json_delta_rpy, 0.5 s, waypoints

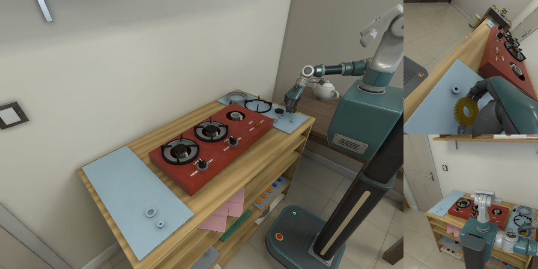R 375 -268 911, 0 0 -100, 6 100 0, 48, tips 15 14 124, 24 78 126, 6 77 126, -9 40 60, -21 40 54. Base. Camera 14 862 1558, 57 -55 -61, -72 -69 -4

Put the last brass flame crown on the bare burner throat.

{"arm": {"position": {"x": 62.4, "y": 90.0, "z": 41.5}, "rotation": {"roll": 0.0, "pitch": 0.1, "yaw": 0.1}, "grip": 0.35, "thumb": {"thumb_x": 0.8, "thumb_y": 15.0, "thumb_z": -2.0}, "index": {"index_x": -0.9, "index_y": -8.5, "index_z": -1.0}, "middle": {"middle_x": 0.0, "middle_y": -7.4, "middle_z": -1.4}, "ring": {"ring_x": -0.6, "ring_y": 0.5, "ring_z": -2.8}, "little": {"little_x": -0.1, "little_y": 0.9, "little_z": -3.0}}, "base": {"forward": 0.0, "left": 0.6, "turn_left": 0.1}}
